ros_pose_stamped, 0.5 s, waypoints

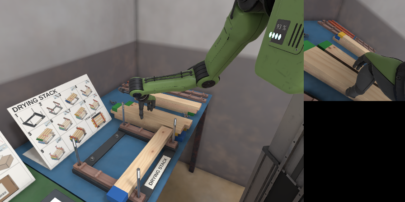R 321 -495 85, -1 -2 -100, -58 -82 2, 68, tips 15 5 125, 23 88 126, 6 89 126, -10 40 66. Base. Camera 399 297 609, -12 -86 -50, -99 12 3
pose: {position: {x: 0.3208, y: -0.4951, z: 0.0852}, orientation: {x: 0.953, y: -0.303, z: -0.003, w: 0.011}}
gripper: {position: 0.0684}
thumb: {thumb_x: 0.0147, thumb_y: 0.0053, thumb_z: 0.1245}
index: {index_x: 0.0235, index_y: 0.0884, index_z: 0.1255}
middle: {middle_x: 0.0063, middle_y: 0.0889, middle_z: 0.1258}
ring: {ring_x: -0.0097, ring_y: 0.0403, ring_z: 0.0658}
base: {forward: 0.0000, left: 0.0000, turn_left: 0.000}

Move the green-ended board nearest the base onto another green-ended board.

pose: {position: {x: 0.3204, y: -0.4947, z: 0.0670}, orientation: {x: 0.953, y: -0.303, z: 0.000, w: 0.002}}
gripper: {position: 0.0682}
thumb: {thumb_x: 0.0148, thumb_y: 0.0047, thumb_z: 0.1246}
index: {index_x: 0.0244, index_y: 0.0883, index_z: 0.1255}
middle: {middle_x: 0.0062, middle_y: 0.0886, middle_z: 0.1258}
ring: {ring_x: -0.0097, ring_y: 0.0402, ring_z: 0.0659}
base: {forward: -0.0001, left: 0.0000, turn_left: 0.001}
